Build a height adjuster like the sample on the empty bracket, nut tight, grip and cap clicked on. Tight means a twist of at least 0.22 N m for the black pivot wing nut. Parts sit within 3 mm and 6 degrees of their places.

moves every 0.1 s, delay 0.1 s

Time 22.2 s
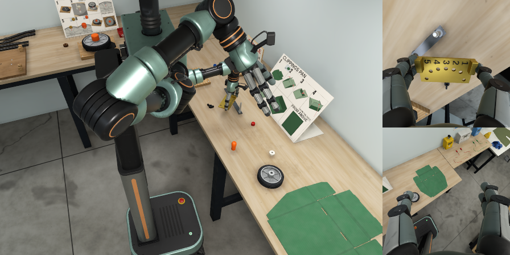C545 R550614393561573470476481405126t500425646i512574647m488574647e459597361 L557769568500600500454500411110t500564646i512437647m488437647e480714548

L492487513500491500500
L484489526500482500500
L477494536500473500500
L473496542500468500500
L470497546500465500500
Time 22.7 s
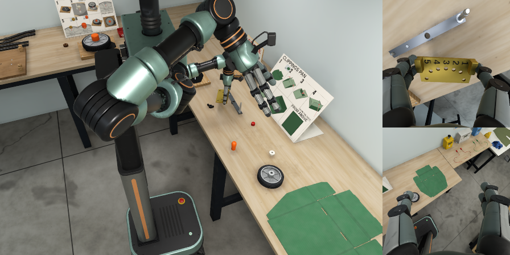C545 R551614394561573470476481405126t500425646i512574647m488574647e459597360 L550766581500600500485500401110t500564646i512437647m488437647e475714557

L468498548500464500500
L470498547500464500500
L470498547500464500500
L470499547501464500500
L470499547501464500500
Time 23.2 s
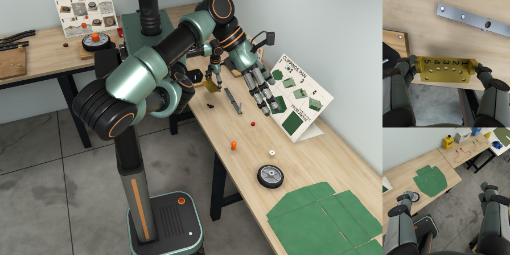C545 R550614394561573470476481405126t500425646i512574647m488574647e459597360 L532766609500600500556500417110t500564646i512437647m488437647e457703585

L469498547501464500500
L469497547500464500500
L469498547500464500500
L470498547501463500500
L471498546501464500500
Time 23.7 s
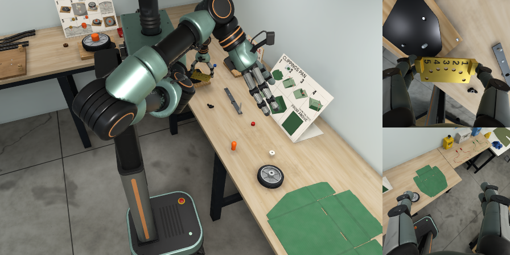C545 R550614394561573470476481405126t500425646i512574647m488574647e459597360 L516766636500600501596501473110t500564646i512437647m488437647e448689599

L471499546501465500500
L471502545501466499500
L475508539501470499500
L480514530500477500500
L488517517500486500500
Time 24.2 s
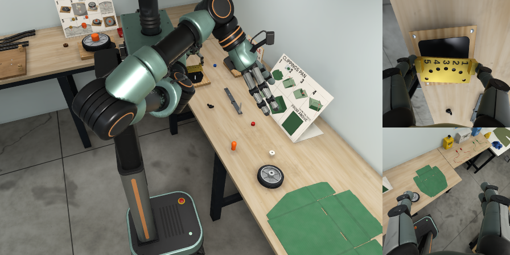C545 R550614394561573470476481405126t500425646i512574647m488574647e459597361 L502770659500600501595500531110t500564646i512437647m488437647e452684603

L495517506501494500500
L499510500
L500501498
hold
hold
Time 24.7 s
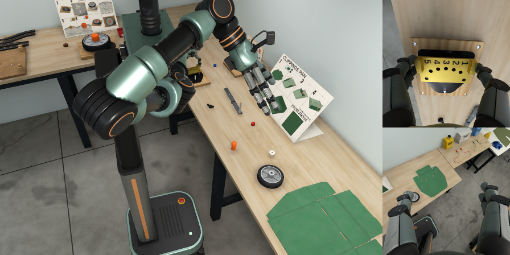C545 R550614394561573470476481405126t500425646i512574647m488574647e459597361 L501775661500600501593499536110t500564646i512437647m488437647e455687602

hold
hold
L500498498
hold
L500497498
hold
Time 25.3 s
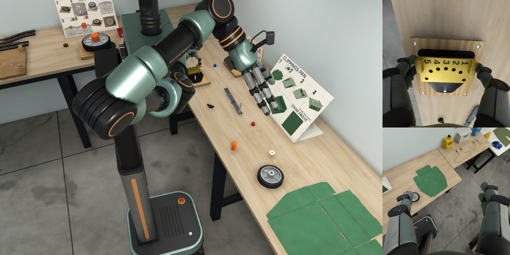C545 R550614394561573470476481405126t500425646i512574647m488574647e459597361 L501775660500600501593499536110t500564646i512437647m488437647e455687602

hold
hold
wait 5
L499499500499499500500
L499501501498500500500
L500503500
